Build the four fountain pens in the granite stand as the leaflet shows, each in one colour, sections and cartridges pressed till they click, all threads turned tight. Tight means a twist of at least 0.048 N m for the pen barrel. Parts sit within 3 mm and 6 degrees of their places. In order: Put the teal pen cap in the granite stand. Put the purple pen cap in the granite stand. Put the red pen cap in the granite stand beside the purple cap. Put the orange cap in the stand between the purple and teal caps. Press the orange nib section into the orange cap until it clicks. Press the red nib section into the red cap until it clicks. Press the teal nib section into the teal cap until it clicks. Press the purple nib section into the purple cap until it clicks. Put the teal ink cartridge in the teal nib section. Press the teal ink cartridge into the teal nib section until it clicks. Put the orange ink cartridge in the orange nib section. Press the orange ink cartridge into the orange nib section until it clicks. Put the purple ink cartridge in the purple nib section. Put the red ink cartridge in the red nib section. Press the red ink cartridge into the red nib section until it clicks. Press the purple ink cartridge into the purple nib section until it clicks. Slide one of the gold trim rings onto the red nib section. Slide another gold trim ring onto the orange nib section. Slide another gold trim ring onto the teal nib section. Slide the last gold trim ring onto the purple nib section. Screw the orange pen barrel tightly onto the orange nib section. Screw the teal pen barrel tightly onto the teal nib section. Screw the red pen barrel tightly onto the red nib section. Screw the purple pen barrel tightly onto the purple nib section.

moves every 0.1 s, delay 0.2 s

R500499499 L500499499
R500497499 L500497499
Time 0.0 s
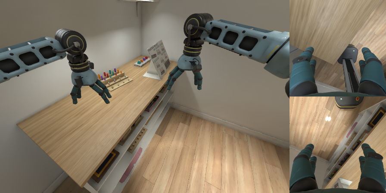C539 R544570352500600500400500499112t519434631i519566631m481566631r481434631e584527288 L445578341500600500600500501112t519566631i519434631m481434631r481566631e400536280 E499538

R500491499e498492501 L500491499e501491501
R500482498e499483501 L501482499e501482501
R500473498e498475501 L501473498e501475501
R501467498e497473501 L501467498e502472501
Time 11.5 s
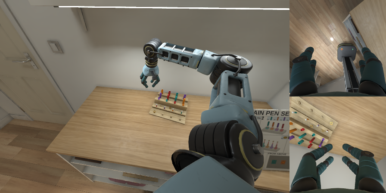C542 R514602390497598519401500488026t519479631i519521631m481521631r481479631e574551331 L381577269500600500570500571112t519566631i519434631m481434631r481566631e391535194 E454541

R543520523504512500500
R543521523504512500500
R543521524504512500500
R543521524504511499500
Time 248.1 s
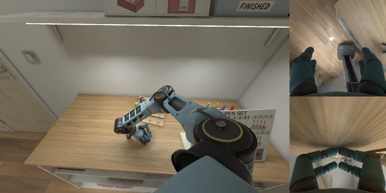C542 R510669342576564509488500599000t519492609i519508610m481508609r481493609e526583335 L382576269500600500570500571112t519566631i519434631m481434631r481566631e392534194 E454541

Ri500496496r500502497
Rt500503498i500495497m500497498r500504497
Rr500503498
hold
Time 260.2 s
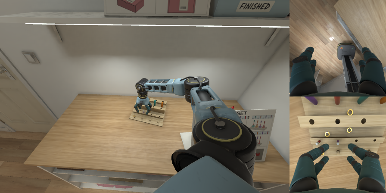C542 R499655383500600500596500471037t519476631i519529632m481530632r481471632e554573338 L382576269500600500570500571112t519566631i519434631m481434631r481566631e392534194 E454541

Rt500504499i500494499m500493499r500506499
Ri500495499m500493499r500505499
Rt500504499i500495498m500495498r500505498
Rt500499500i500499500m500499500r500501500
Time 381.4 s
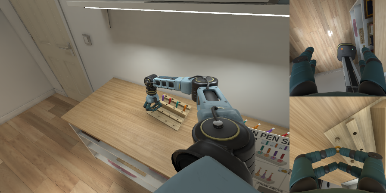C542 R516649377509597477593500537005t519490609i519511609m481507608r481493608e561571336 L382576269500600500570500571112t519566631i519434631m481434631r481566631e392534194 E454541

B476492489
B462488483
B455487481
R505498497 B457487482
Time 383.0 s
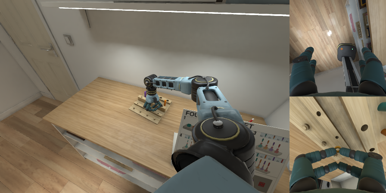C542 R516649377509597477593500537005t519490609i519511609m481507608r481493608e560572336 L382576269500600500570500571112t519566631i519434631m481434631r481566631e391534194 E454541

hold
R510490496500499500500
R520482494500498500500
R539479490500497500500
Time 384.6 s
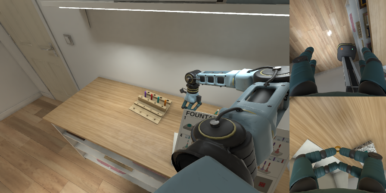C542 R580633362514596478584500554005t519490609i519511609m481507608r481493608e596547308 L381576269500600500570500571112t519566631i519434631m481434631r481566631e391534195 E454541

R572485483499494499500t500502499i500495496e510490475
R572485482499494499500
R572486482499494499500
R571486482500494499500
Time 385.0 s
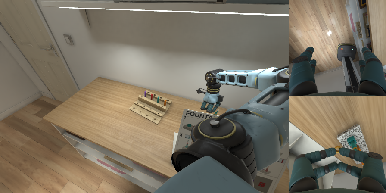C542 R605629357516596478580501559005t519490609i519511609m481507608r481493608e600542299 L381576269500600500570500571112t519566631i519434631m481434631r481566631e391534195 E454541

R571487483500494499500
R568490483500494499500e504505493
R563495484499495498500e503510498
R545507489499496498500
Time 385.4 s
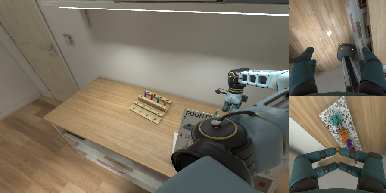C542 R633624350518596478576501565005t519489610i519510608m481507608r481493608e602542294 L381576270500600500570500571112t519566631i519434631m481434631r481566631e391534195 E454541

R525518494
R509517498i500496498
R502510499
hold
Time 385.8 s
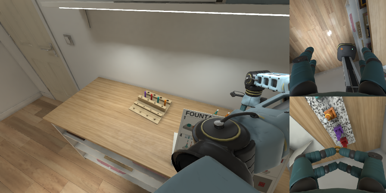C542 R644627347519596478573501568005t519489610i519510608m481507608r481493608e602546296 L381576270500600500570500571112t519566631i519434631m481434631r481566631e391534195 E454541

hold
hold
R499501499
R499502500
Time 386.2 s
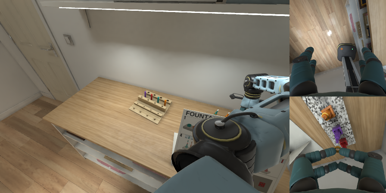C542 R645629347520595478573500568005t519489610i519510609m481507608r481493608e602547296 L381576270500600500570500571112t519566631i519434631m481434631r481566631e391534195 E454541

R499504500
R499504499500500499500
R499505499497500497500
R500505498495500495500
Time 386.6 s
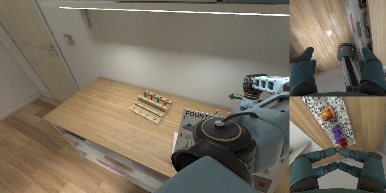C542 R644630347520595478573500568005t519489610i519510609m481507608r481493608e602547296 L381576270500600500570500571112t519566631i519434631m481434631r481566631e391534195 E454541

R500506499494500494500
R499507500495500495500
R499509500
R499510500498500498500
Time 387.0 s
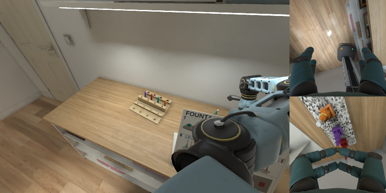C542 R644632347525593473573500568005t519489610i519510609m481507608r481493608e600548300 L381576270500600500570500571112t519566631i519434631m481434631r481566631e391534195 E454541

R499509499
R499507499
hold
hold
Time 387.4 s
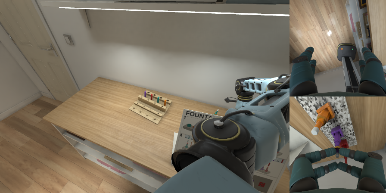C542 R644636347527591470573500568005t519489610i519510609m481507608r481493608e599550303 L381576269500600500570500571112t519566631i519434631m481434631r481566631e391534195 E454541

R501500498
R502500497
R502501497501500501500t500503497i500497499
R501501498502500502500
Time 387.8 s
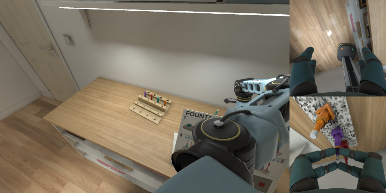C542 R644636347528591470573500568005t519489610i519510609m481507608r481493608e599550303 L381576270500600500570500571112t519566631i519434631m481434631r481566631e391534195 E454541

R500502498504500504500
R500502498506500505500
R500503498507500506500
R500503498507500506500
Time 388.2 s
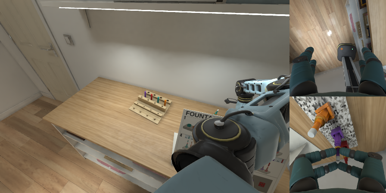C542 R645637347525593473573500568005t519490608i519511610m481507608r481493608e600550301 L381576269500600500570500571112t519566631i519434631m481434631r481566631e391534195 E454541

R500503499
Rt500502500i500495497
R500500499501500501500 L500500499
hold
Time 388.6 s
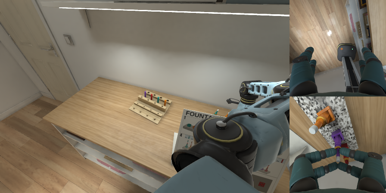C542 R644638347519596479573500568005t519490608i519511610m481507608r481493608e601550299 L381576270500600500570500571112t519566631i519434631m481434631r481566631e391534195 E454541

hold
hold
Rt500502499i500496497
Rt500501500i500499499
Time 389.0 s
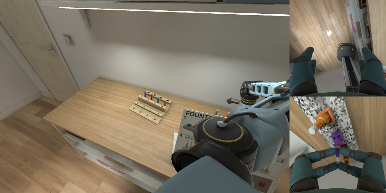C542 R644638347519596480573500568005t519490609i519511610m481507608r481493608e602550298 L381576270500600500570500571112t519566631i519434631m481434631r481566631e391534195 E454541

Rt500499500i500501500m500501500r500499500
Rt500497500i500504500m500504500r500496500
Rt500494500i500506500m500506500r500494500
Rt500493500i500507500m500509501r500490501
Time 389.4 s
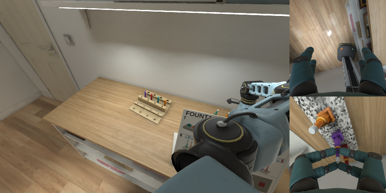C542 R644638347519596480573500568006t519489609i519511610m481508608r481492608e602550298 L381576270500600500570500571112t519566631i519434631m481434631r481566631e391534195 E454541

Rm500508501
hold
Ri500501499
hold
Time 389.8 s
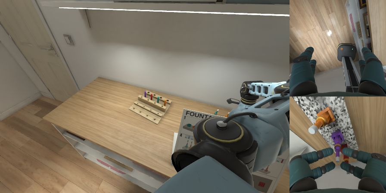C542 R644639347519596480573500568019t519483609i519518610m481516609r481484609e601550298 L381576270500600500570500571112t519566631i519434631m481434631r481566631e391534195 E454541

Rm500501500
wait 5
R500487499
R501474499
R501464499
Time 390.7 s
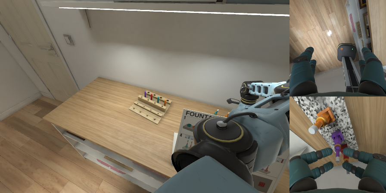C542 R644638347519596480573500568020t519482609i519518609m481518609r481482609e601550298 L381576270500600500570500571112t519566631i519434631m481434631r481566631e391534195 E454541

R500464498e502487490
R500475498e501492491
R500487499
hold
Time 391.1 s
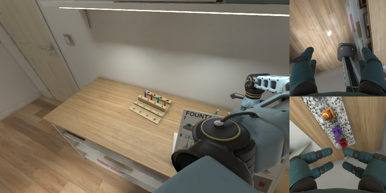C542 R645626347519596480573500568020t519482609i519518609m481518609r481482609e602545295 L381576270500600500570500571112t519566631i519434631m481434631r481566631e391534195 E454541

hold
hold
hold
Rt500494507i500505507m500505507r500494507
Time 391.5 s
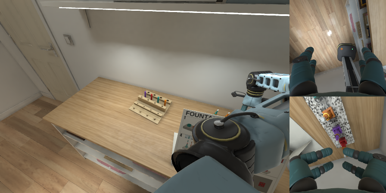C542 R644626347519596480573500568020t519482609i519518609m481518609r481482609e602545294 L381576270500600500570500571112t519566631i519434631m481434631r481566631e391534195 E454541

Rt500481518i500520519m500520519r500480519
Rt500465521i500537522m500537522r500462522
Rt500460514i500539516m500539516r500461516
Rt500472506i500533506m500533506r500467506
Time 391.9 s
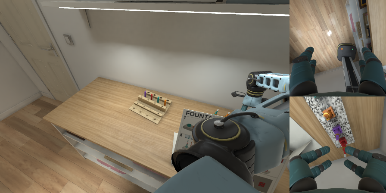C542 R645625347519596480573500568052t519465626i519533625m481533625r481467625e602545294 L381576270500600500570500571112t519566631i519434631m481434631r481566631e391534195 E454541

Rt500483500
hold
hold
R498494499t500506500i500493500m500494500r500506500
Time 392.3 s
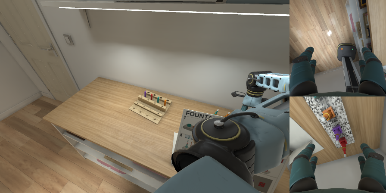C542 R645625347519596480573500568112t519435631i519565631m481565631r481434631e602545294 L381576270500600500570500571112t519566631i519434631m481434631r481566631e391534195 E454541

R495489500t500512500i500487500m500488500r500512500
R488489504501499501500t500512500m500488500r500512500
R480492508t500511500i500489500m500489500r500511500
R472498512502499502500t500511500i500489500m500489500r500511500
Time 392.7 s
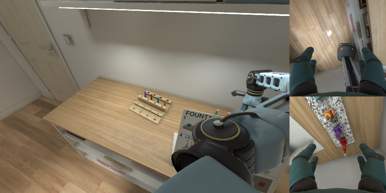C542 R643623348519596480573500568096t519444631i519556631m481557631r481443631e602543294 L381576270500600500570500571112t519566631i519434631m481434631r481566631e391534195 E454541

R467501514502499502500t500512500i500488500m500489500r500511500
R464502515502499502500t500511500i500488500m500489500r500511500
R463503515502499502500t500511500i500489500m500489500r500511500
R463503516502499503500t500512500i500488500m500489500r500511500e499504504
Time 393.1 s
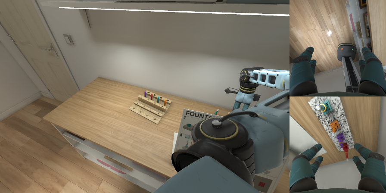C542 R632623353517597482572500569070t519457631i519544631m481545631r481455631e601542294 L381576270500600500570500571112t519566631i519434631m481434631r481566631e391534195 E454541

R464503515502499503500t500512500i500488500m500489500r500511500e499505506
R464502516502499503500t500512500i500488500m500488500r500512500
R464503515502499502500t500512500i500488500m500488500r500512500
R464503516503498502500t500506500i500493500m500488500r500512500
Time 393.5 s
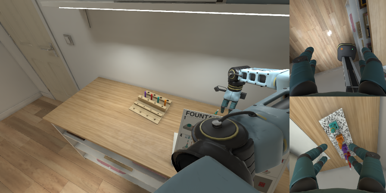C542 R620624359515598485571500570044t519471631i519531631m481533631r481467631e601543297 L381576270500600500570500571112t519566631i519434631m481434631r481566631e391534195 E454541

R464503515503498502500t500505500i500494500m500494500r500506500
R464502516503499503500i500496500m500494500r500506500
R464502515502499503500t500505499i500494499m500495499r500505499
R464503516502499503500t500501500i500498500m500498500r500502500
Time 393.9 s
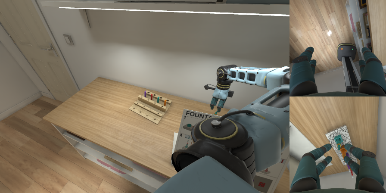C542 R607626365513598488570500571028t519479631i519523631m481523631r481477631e600543300 L381576270500600500570500571112t519566631i519434631m481434631r481566631e391534195 E454541

R464503515502499502500
R463503516502499502500
R463502515502499502500t500499500
R464502515502498503500
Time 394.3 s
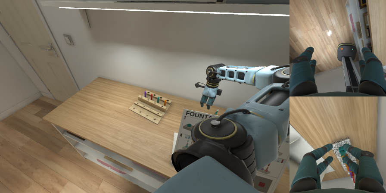C542 R594627371510599490569500572024t519480631i519521631m481521631r481479631e597545305 L381576270500600500570500571112t519566631i519434631m481434631r481566631e391534195 E454541

R464502515503498503500
R464503515e492513515
R464503516503499502500
R464503516502499502500
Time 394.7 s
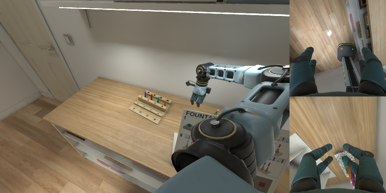C542 R582628377508599492568500573025t519480631i519521631m481521631r481479631e595548310 L381576269500600500570500571112t519566631i519434631m481434631r481566631e391534195 E454541

R464503516502499503500
R464502515502499503500
R464502515503499503500
R464502515503499502500
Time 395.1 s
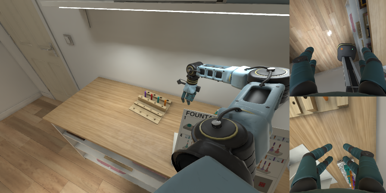C542 R568629384505600495567501574025t519479631i519521631m481521631r481479631e591552316 L381576269500600500570500571112t519566631i519434631m481434631r481566631e391534194 E454541

R464503516503499502500
R464503516502499502500
R464503515502498503500
R466505514
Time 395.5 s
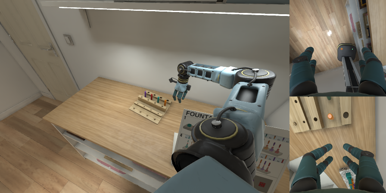C542 R557630389503600497566500575025t519479631i519521631m481521631r481479631e586557323 L381576269500600500570500571112t519566631i519434631m481434631r481566631e391534194 E454541

R469507513503499502500
R477512509
R486516505
R494517501
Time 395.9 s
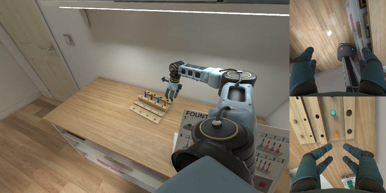C542 R545634394500600499565500576025t519479631i519521631m481521631r481479631e579561328 L382576269500600500570500571112t519566631i519434631m481434631r481566631e391534194 E454541

R497516499
R500510499
hold
hold
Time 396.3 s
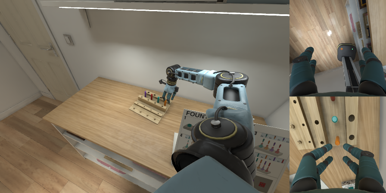C542 R544639395500600500565500576025t519479631i519521631m481521631r481479631e577563329 L382576269500600500570500571112t519566631i519434631m481434631r481566631e391534194 E454541

hold
R499505498
R499511498
R499515498
R499515498
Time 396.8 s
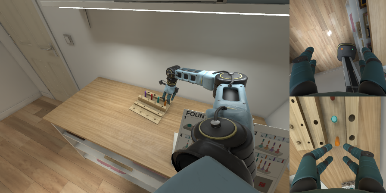C542 R544640395500600500565500576025t519479631i519521631m481521631r481479631e577564329 L382576269500600500570500571112t519566631i519434631m481434631r481566631e391534194 E454541

R500510499
hold
hold
R500499498t500505500i500494500m500494500r500506500
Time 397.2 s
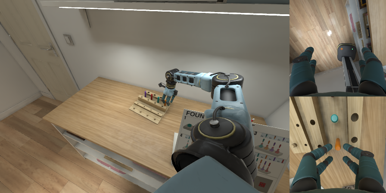C542 R544645395500600500565500576025t519479631i519521631m481521631r481479631e576565330 L382576269500600500570500571112t519566631i519434631m481434631r481566631e391534194 E454541

hold
Rt500505500m500494500r500506500
Rt500505500i500494500m500494500r500506500
Rt500505500i500494500m500494500r500506500
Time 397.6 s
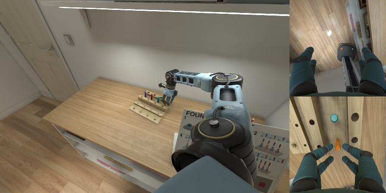C542 R544645395500600500565500576016t519484631i519516631m481516631r481484631e576565330 L382576269500600500570500571112t519566631i519434631m481434631r481566631e391534194 E454541

Rt500505500i500494500m500494500r500506500
Rt500500499i500499500m500494500r500506500
Ri500500499m500494500r500506500
Rt500503499i500496498m500498499r500502499
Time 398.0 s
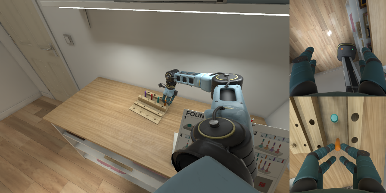C542 R544645395500600500565500576011t519487632i519514632m481510631r481490631e576565330 L382576269500600500570500571112t519566631i519434631m481434631r481566631e391534194 E454541

Rt500507498i500490496m500495497r500505497
Rt500510497i500486495m500491495r500509495
Rt500508497
hold
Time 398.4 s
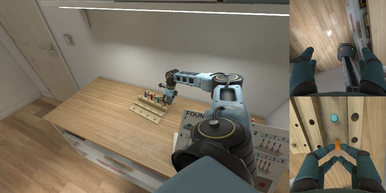C542 R544645395500600500565500576010t519487631i519513632m481507631r481493631e576565330 L382576269500600500570500571112t519566631i519434631m481434631r481566631e391534194 E454541

hold
R500487499
R501474498
R506461496500499501500
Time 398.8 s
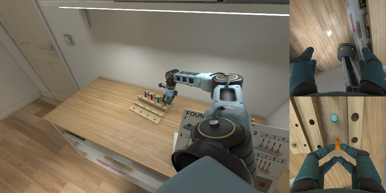C542 R544645395500600500565500576009t519488631i519513632m481506630r481494630e576565329 L382576269500600500570500571112t519566631i519434631m481434631r481566631e391534194 E454541

R515457492
R531462484500498500500
R545469478500498500500
R555477473500497500500e534477467
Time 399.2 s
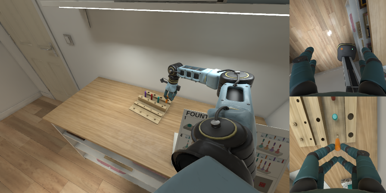C542 R548631393500600500564500577009t519488631i519513632m481506630r481494630e582559325 L382576269500600500570500571112t519566631i519434631m481434631r481566631e391534194 E454541

R560481471499497500500
R562483469499497500500
R563484469499497500500
R563484469499497500500
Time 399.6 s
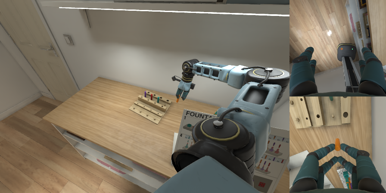C542 R568624384500600500561500579009t519488631i519513632m481506630r481494630e593551313 L381576269500600500570500571112t519566631i519434631m481434631r481566631e391534194 E454541

R562484470499497500500
R562484470500497500500
R562484470500497500500e513492466
R562484470500497499500
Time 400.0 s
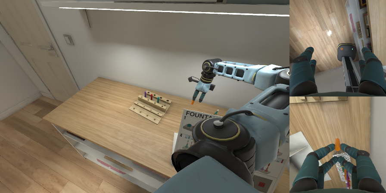C542 R589619373499600500558500581009t519488631i519513632m481506630r481494630e600544300 L381576269500600500570500571112t519566631i519434631m481434631r481566631e391534195 E454541

R562483470499497499500
R562483470499497499500
R561484470500497500500
R559489471500497500500
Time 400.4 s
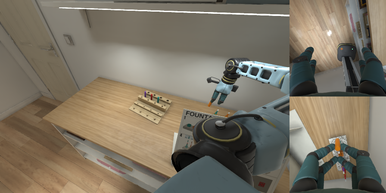C542 R611613363499600500555500583009t519488631i519513632m481506630r481494630e603542289 L381576270500600500570500571112t519566631i519434631m481434631r481566631e391534195 E454541

R553495474500497500500
R538507481
R521517489500499499500e503511499
R507516495
